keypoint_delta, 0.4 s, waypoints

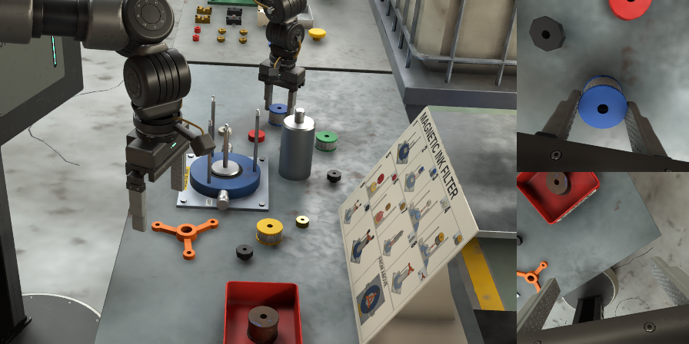R -117 664 967, 0 100 0, -38 0 -92, 110. L 101 908 1775, 0 100 0, -87 0 50, 53. Base. Camera 947, 3 53 85, 100 -5 0

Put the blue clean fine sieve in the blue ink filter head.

R500500500 L500487499509500494490500505 B500500500
